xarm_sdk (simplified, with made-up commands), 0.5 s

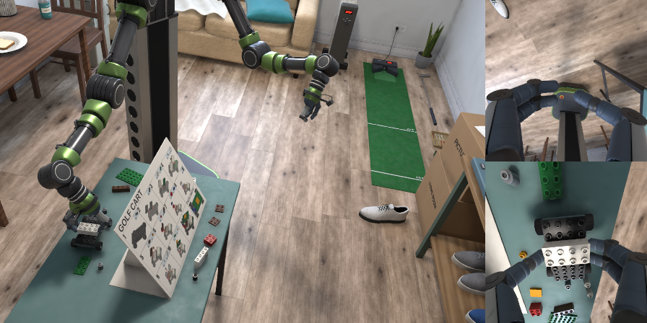R 409 -747 53, -2 -1 -100, -83 -55 2, 57, tips 0 -37 137, 12 38 139, -12 38 139. L 655 154 170, 0 0 -100, 5 -100 0, 20, tips 0 19 129, 12 -18 131, -12 -18 131. Base. Camera 1269 -1211 1142, -42 64 -64, 78 62 10
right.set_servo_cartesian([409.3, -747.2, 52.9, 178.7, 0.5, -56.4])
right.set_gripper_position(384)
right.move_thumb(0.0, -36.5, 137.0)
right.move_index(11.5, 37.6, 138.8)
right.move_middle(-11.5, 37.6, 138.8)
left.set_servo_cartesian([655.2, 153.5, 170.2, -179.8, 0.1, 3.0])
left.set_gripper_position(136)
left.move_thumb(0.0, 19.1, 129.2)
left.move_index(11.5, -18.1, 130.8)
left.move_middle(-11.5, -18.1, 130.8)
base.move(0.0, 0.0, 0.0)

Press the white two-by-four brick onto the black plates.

right.set_servo_cartesian([409.3, -746.4, 47.5, 178.7, 0.4, -56.4])
right.set_gripper_position(284)
right.move_thumb(0.0, -10.5, 128.0)
right.move_index(11.5, 14.6, 130.8)
right.move_middle(-11.5, 14.6, 130.8)
left.set_gripper_position(138)
left.move_thumb(0.0, 19.3, 129.3)
left.move_index(11.5, -18.4, 131.0)
left.move_middle(-11.5, -18.4, 131.0)
base.move(-0.1, 0.0, 0.0)
